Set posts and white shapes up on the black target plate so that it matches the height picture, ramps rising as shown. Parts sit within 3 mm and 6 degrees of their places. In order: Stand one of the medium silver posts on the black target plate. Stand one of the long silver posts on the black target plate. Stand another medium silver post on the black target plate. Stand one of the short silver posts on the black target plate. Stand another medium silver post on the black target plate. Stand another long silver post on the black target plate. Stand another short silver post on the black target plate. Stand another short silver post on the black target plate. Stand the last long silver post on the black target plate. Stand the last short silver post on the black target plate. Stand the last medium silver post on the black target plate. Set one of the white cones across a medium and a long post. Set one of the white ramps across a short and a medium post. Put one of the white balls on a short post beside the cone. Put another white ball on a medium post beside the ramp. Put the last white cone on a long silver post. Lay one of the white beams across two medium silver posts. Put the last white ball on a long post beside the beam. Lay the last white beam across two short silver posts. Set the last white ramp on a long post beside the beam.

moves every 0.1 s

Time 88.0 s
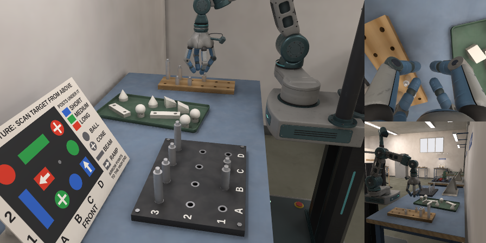C528 R517611576500600500402500479033t500475658i526500657m500526657r474500658e586524570

R512507561500516499500
R512509561500513500500
R511513555501508500500e500509518
R510518547501504500500e497511518
R507521533501502500500
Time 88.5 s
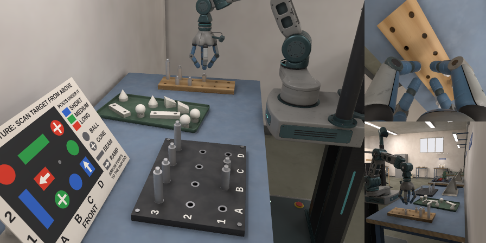C528 R524617606501600499400501499033t500475658i526500657m500526657r474500658e586528580

R503520518
R501515506
R501507501
hold
hold
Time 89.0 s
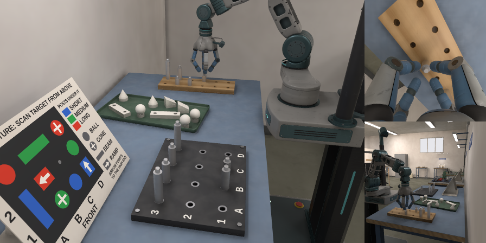C528 R525624611500600500400500500033t500475658i526500657m500526657r474500658e584530582

hold
R499504499
R498508499500500501500
R498513499
R499515500
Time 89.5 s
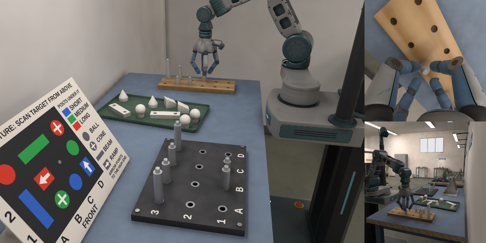C528 R524627610500600500400500500033t500475658i526500657m500526657r474500658e583530583

R500517499
R500516500
R500511500
R501507500t500506500i495500500m500495500r505500500
hold
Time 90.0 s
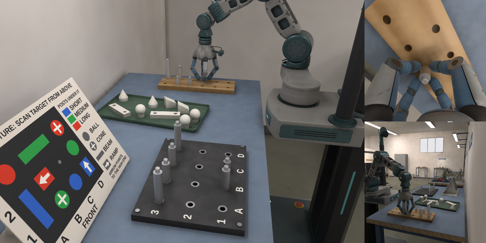C528 R524633610500600500400500500033t500475658i526500657m500526657r474500658e581532584

R500501500t500506500i495500500m500495500r505500500
Rt500506500i495500500m500495500r505500500
Rt500506500i495500500m500495500r505500500
Rt500501500i495500500m500495500r505500500
Ri499500500m500500499r503500500
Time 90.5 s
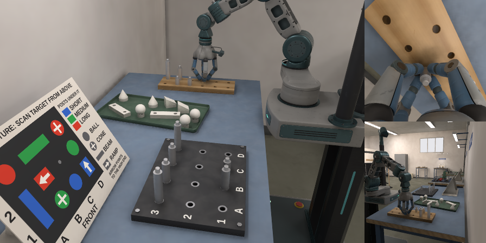C528 R525634610500600500400500500019t500482659i519500658m500520658r481500658e581532584

Rt500507496i493500496m500492496r507500496
Rt500512495i486500493m500486493r513500493
Rt500515492i481500489m500481490r518500489
R500499500t500514493i482500490r518500490
R500494500
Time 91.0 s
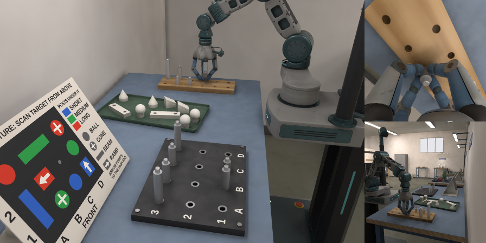C528 R525634610500600500400500500016t500484657i518500657m500519657r483500657e581532584

R500487499t500513494r517500491
R500480496
R501477489
R501477473500498500500
R502481456500496500500
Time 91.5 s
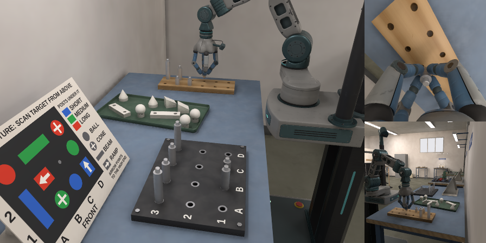C528 R525624605499600500400499499016t500484658i518500657m500519657r483500657e585528580

R503487444500493499500
R504493439500488499500
R504497437500483499500e509495481
R504499436499480500500e508497483
R504499436499478500500e504498484
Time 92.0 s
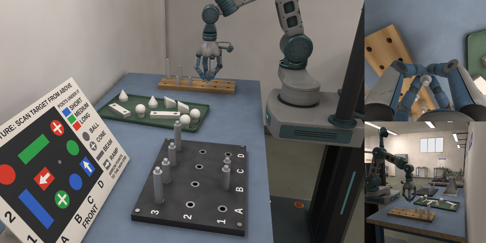C528 R526621573500600501403500475016t500484658i518500657m500519657r483500657e591524569

R503499436499477500500
R504500436499477499500
R503500436499477499500
R503499436500477500500
R504499436500477500500
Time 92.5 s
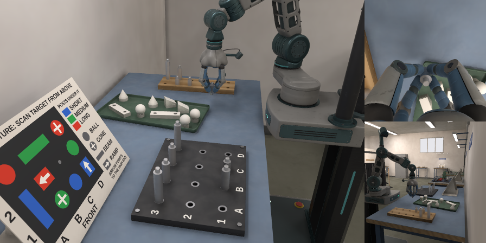C528 R528620540500600501422500438016t500484658i518500657m500519657r483500657e589523561

R504500436499477500500
R503500436499477500500
R504500436499477500500e481506475
R504499436499478500500e481508472
R504499437499478500500
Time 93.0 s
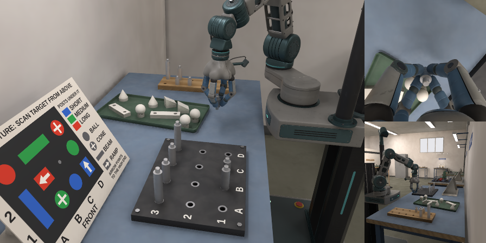C528 R529620506500600500454500411016t500484658i518500657m500519657r483500657e579525549

R503500437500477500500
R503500437500478500500
R504500436499480500500
R504502436499483500500
R503505438499487500500e482518458
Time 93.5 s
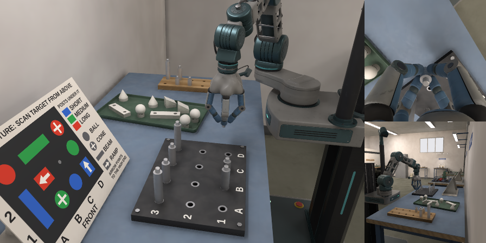C528 R531620472500600500490500400016t500484658i518500657m500518657r483500657e566530529

R503511445499492500500
R503517455
R502519472499499501500
R500518488
R500511498
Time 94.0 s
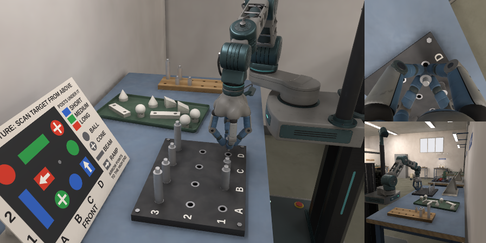C528 R532628452500600500498500400016t500484658i518500657m500518657r483500657e561538513

hold
hold
hold
hold
hold
R500501500
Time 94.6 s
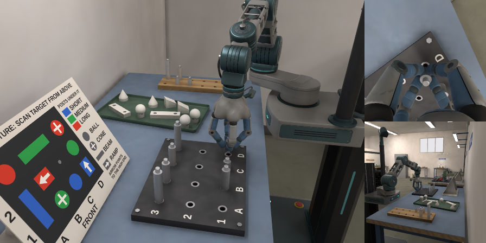C528 R532629452500600500498499400016t500484658i518500657m500518657r483500657e561538513

R500502501500500499500
R500503501
R500503501499500499500
R501503501
R501504501
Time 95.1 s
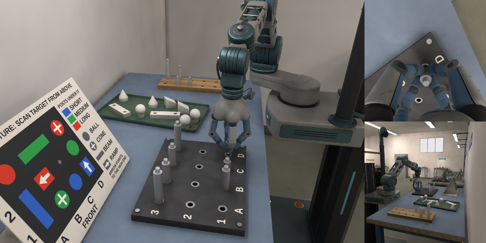C528 R532631452501600499498499400016t500484658i518500657m500518657r483500657e560539514

R500506500
R500507500
R500506500
R500505500
R500504500
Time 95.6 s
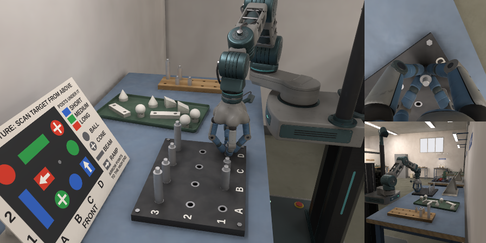C528 R532634452501600499498499400016t500484658i518500657m500518657r483500657e560540513

R500503500
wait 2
Rt500510495i486500493m501486493r513500493
Rt500503499i495500498m500495498r504500498
Rt500499500i501500500m500501500r499500500
Rt500497500i503500500m500503500r497500500
Rt500495500i505500500m500505500r495500500
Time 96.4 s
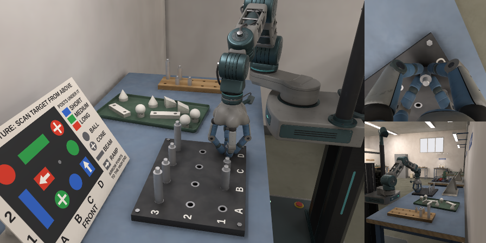C528 R532635452501600499498499400021t500481658i520500657m500521657r480500657e560540513

Rt500491500i508500500m500508500r492500500
Rt500492500i506500500m500506500r494500500
Rt500496499i503500500m500503500r497500500
hold
Rt500501500m500499500
R500499500
R500491501
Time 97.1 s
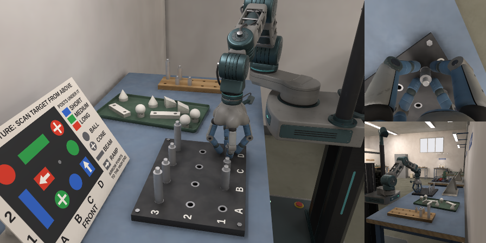C528 R532635452501600499498499400033t500474658i526500657m500526657r474500657e560540513

R500482501
R499472504
R498467511
R495470528500502500500
R491477546500504500500
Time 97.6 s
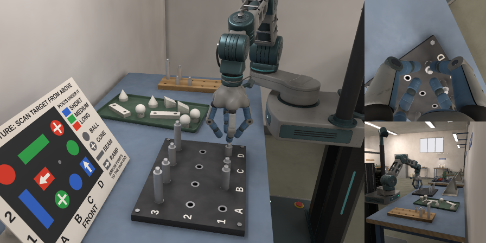C528 R531621458501600498497498400033t500474658i526500657m500526657r474500657e562534520

R489484557500508501500e517486542
R489490562500512501500e520488542
R489495563500516501500
R489497563500518501500
R489499563500520501500
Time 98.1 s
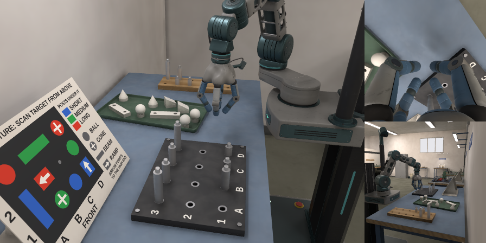C528 R525616490498600497474497403033t500474658i526500657m500526657r474500657e572526542

R489498564500521502500
R488498564500521502500
R488498564500520501500
R488499563501520501500
R489499563501521502500
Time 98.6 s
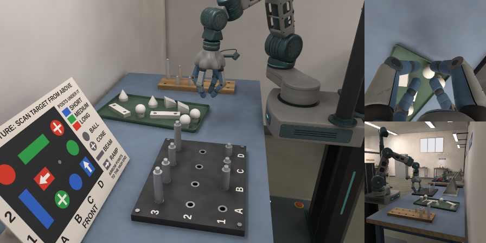C528 R520616524494600498440495420033t500474658i526500657m500526657r474500657e582523556

R489498563501521502500e514501516
R488498563501520502500
R488498563501520502500
R488498563501521502500
R489498563501520502500
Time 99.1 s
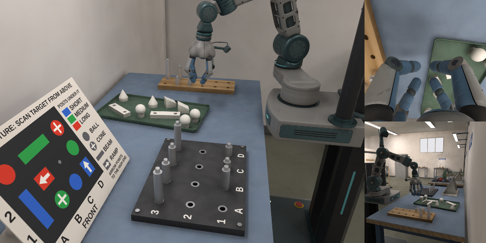C528 R514615557491600501415493448033t500474658i526500657m500526657r474500657e587523564

R489499563501519502500
R488501563502516502500
R488504562502513501500
R489510555501508501500
R491516545501504501500e486514516
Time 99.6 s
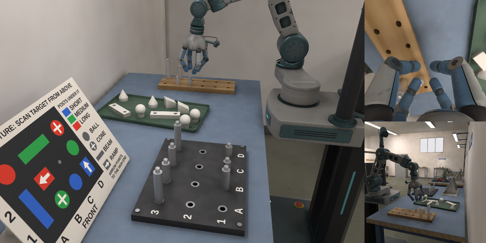C528 R509615587490599505405492471033t500474658i526500657m500526657r474500657e581526573

R495519528e490512511
R498518513
R498511503
hold
hold
